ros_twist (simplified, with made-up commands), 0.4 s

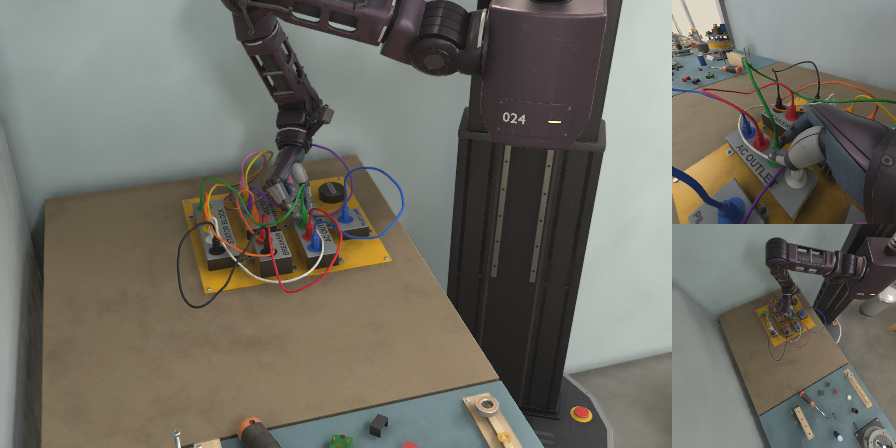R 173 -372 55, 37 53 -77, 81 -59 -2, 0, tips 17 30 105, 14 49 106, 5 37 53, -9 36 47, -18 35 43. Base. Camera 1349 -5 829, -81 -21 -55, -24 97 -1

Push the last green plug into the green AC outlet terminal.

twist: {linear: {x: 0.000, y: -0.003, z: 0.009}, angular: {x: 0.00, y: 0.00, z: 0.00}}
gripper: {position: 0.000}
thumb: {thumb_x: 0.000, thumb_y: -0.008, thumb_z: 0.005}
index: {index_x: -0.001, index_y: 0.008, index_z: 0.004}
middle: {middle_x: 0.000, middle_y: 0.000, middle_z: 0.000}
ring: {ring_x: 0.000, ring_y: 0.000, ring_z: 0.000}
little: {little_x: 0.000, little_y: 0.000, little_z: 0.000}
cmd_vel: {linear: {x: 0.000, y: 0.000}, angular: {z: 0.000}}
